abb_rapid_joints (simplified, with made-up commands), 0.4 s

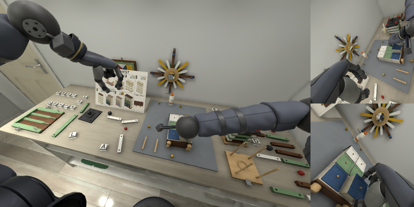R joints 97 22 -108 123 50 -95 96, 462 -72 119, 6 -29 -96, 100 6 5, 36, tips 16 11 124, 15 79 125, 6 45 63, -10 43 56, -22 42 51. L joints 148 72 -116 121 111 -71 14, 421 250 365, 0 0 -100, -82 58 0, 23, tips 15 -27 124, 24 -66 126, 7 -66 125, -10 -40 66, -21 -40 59. Torso joints 701. Base. Head 13 42. Camera 132 19 580, 73 17 -66, 22 -98 0
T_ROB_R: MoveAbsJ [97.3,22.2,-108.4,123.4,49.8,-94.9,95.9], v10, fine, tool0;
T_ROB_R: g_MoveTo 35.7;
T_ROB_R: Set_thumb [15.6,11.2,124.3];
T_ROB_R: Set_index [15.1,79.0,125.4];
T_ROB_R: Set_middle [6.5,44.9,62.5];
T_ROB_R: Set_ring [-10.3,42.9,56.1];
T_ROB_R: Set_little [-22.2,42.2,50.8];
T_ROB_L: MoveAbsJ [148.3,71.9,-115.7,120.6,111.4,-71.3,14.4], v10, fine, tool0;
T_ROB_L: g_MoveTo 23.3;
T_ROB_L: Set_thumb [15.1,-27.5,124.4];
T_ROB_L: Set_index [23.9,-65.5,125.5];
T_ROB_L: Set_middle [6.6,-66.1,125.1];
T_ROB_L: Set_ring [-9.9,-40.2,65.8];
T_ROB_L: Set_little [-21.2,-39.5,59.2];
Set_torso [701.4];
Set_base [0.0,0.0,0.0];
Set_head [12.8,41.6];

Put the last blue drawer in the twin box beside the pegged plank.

T_ROB_R: MoveAbsJ [96.1,23.2,-108.5,122.4,49.6,-92.8,95.0], v30, fine, tool0;
T_ROB_R: g_MoveTo 20.8;
T_ROB_R: Set_thumb [16.8,25.7,122.5];
T_ROB_R: Set_index [16.4,65.3,123.5];
T_ROB_R: Set_middle [6.5,45.0,62.5];
T_ROB_R: Set_ring [-10.6,42.3,56.0];
T_ROB_R: Set_little [-21.6,41.8,50.7];
T_ROB_L: g_MoveTo 23.1;
T_ROB_L: Set_thumb [15.1,-26.9,124.3];
T_ROB_L: Set_ring [-10.0,-40.2,65.6];
T_ROB_L: Set_little [-20.9,-39.5,59.3];
Set_base [0.1,0.0,0.0];
